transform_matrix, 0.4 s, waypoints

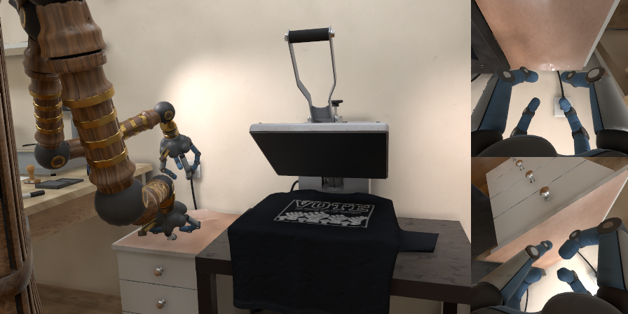R 433 403 711, 27 58 -77, 33 69 64, 19, tips 0 -5 181, 34 0 132, 0 34 133, -35 0 132. L 556 625 894, 33 33 -89, -94 6 -33, 69, tips 0 44 179, 44 0 179, 0 -44 179, -44 0 179. Camera 38 -1014 1222, 41 90 -16, 91 -42 -4
right matrix: -0.906 0.326 0.269 0.433 0.423 0.693 0.584 0.403 0.004 0.643 -0.766 0.711; gripper: 0.019; thumb: 0.000 -0.005 0.181; index: 0.034 0.000 0.132; middle: 0.000 0.034 0.133; ring: -0.035 0.000 0.132
left matrix: 0.058 -0.943 0.329 0.556 -0.943 0.057 0.329 0.625 -0.329 -0.329 -0.885 0.894; gripper: 0.069; thumb: 0.000 0.044 0.179; index: 0.044 0.000 0.179; middle: 0.000 -0.044 0.179; ring: -0.044 0.000 0.179

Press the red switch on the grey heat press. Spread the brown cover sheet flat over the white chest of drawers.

right matrix: -0.906 0.326 0.270 0.401 0.424 0.692 0.584 0.336 0.003 0.643 -0.765 0.770; gripper: 0.014; thumb: 0.000 0.000 0.179; middle: 0.000 0.035 0.133; ring: -0.034 0.000 0.132
left matrix: 0.058 -0.943 0.329 0.556 -0.942 0.057 0.330 0.624 -0.330 -0.329 -0.885 0.894; index: 0.045 0.000 0.178
